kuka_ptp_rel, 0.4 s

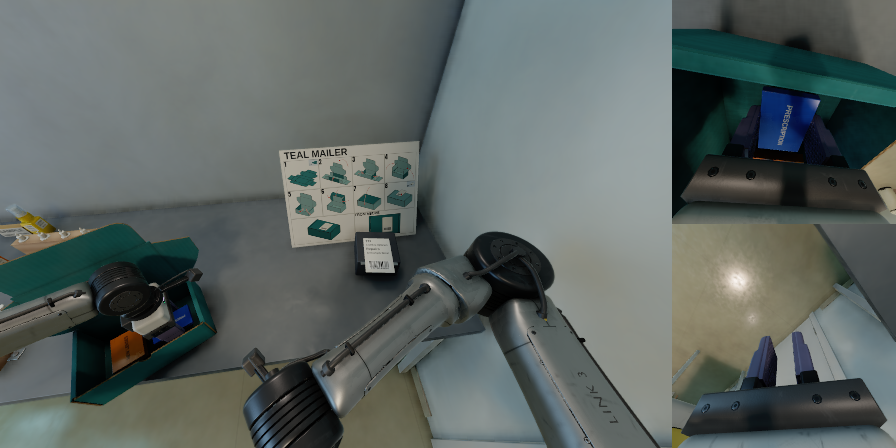R joints 88 6 -87 132 90 -93 66, 250 40 898, 0 0 -100, 86 -50 0, 22. L joints 100 71 -117 114 86 -73 -10, 436 394 800, -1 0 -100, -80 -61 0, 54. Torso joints 206. Head 0 47. Camera 240 0 1355, 68 0 -73, 0 -100 0

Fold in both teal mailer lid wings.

R: PTP_REL {A1 0.01, A2 -0.05, A3 0.01, A4 -0.06, A5 0.00, A6 0.00, A7 -0.01}
L: PTP_REL {A1 0.01, A2 0.13, A3 0.00, A4 0.07, A5 -0.05, A6 -0.03, A7 -0.04}
L: GRIP(66.8)
